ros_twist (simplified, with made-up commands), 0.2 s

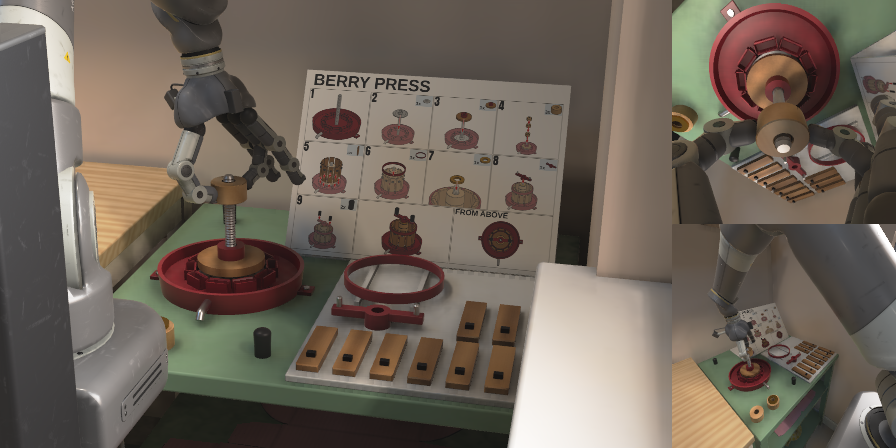R 627 -3 146, -3 -20 -98, 82 -56 9, 46, tips 0 -37 159, 30 100 175, 0 32 161, -30 100 175. Base. Camera -818 -510 683, 91 22 -36, 24 -97 1

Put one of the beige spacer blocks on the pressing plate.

twist: {linear: {x: 0.001, y: 0.000, z: -0.173}, angular: {x: 0.00, y: 0.00, z: 0.00}}
gripper: {position: 0.031}
thumb: {thumb_x: 0.000, thumb_y: 0.000, thumb_z: 0.000}
index: {index_x: 0.000, index_y: 0.000, index_z: 0.000}
middle: {middle_x: 0.000, middle_y: 0.000, middle_z: 0.000}
ring: {ring_x: 0.000, ring_y: 0.000, ring_z: 0.000}
cmd_vel: {linear: {x: 0.000, y: 0.000}, angular: {z: 0.00}}
